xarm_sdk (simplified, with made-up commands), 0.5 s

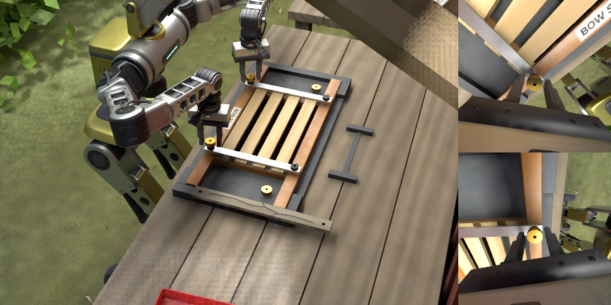R 303 -176 927, 0 0 -100, -98 -18 0, 39. L 303 164 927, 0 0 -100, -84 -54 0, 39. Base. Camera 874 -1475 2130, -28 70 -66, 93 36 -1
right.set_servo_cartesian([302.9, -175.5, 926.9, 179.8, -0.1, -79.3])
right.set_gripper_position(304)
left.set_servo_cartesian([302.9, 164.1, 927.2, 180.0, -0.2, -57.1])
left.set_gripper_position(301)
base.move(0.0, 0.0, 0.0)

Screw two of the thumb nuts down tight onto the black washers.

right.set_servo_cartesian([302.5, -175.8, 926.9, 179.9, -0.2, -16.8])
left.set_servo_cartesian([302.9, 164.0, 927.6, 179.9, 0.2, 6.0])
base.move(0.1, 0.0, 0.0)
